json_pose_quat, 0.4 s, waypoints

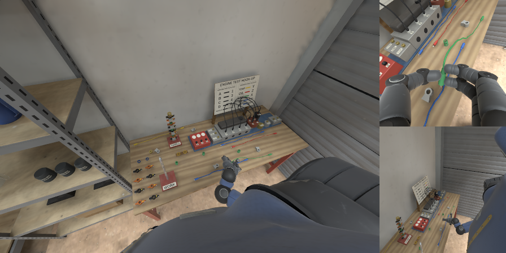R 421 -459 127, 48 -55 -69, -86 -44 -25, 4, tips 0 -14 157, 15 11 160, -15 13 160. Base. Camera 125 -33 1012, 62 -21 -75, -33 -94 0
{"arm": {"position": [0.421, -0.459, 0.127], "rotation": [0.097, 0.756, -0.521, 0.384], "gripper": 0.004, "thumb": [0.000, -0.014, 0.157], "index": [0.015, 0.011, 0.160], "middle": [-0.015, 0.013, 0.160]}, "base": [0.000, 0.000, 0.000]}

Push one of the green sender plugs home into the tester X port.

{"arm": {"position": [0.421, -0.449, 0.130], "rotation": [0.098, 0.757, -0.509, 0.398], "gripper": 0.000, "thumb": [0.000, -0.002, 0.149], "index": [0.015, 0.000, 0.153], "middle": [-0.015, 0.001, 0.153]}}
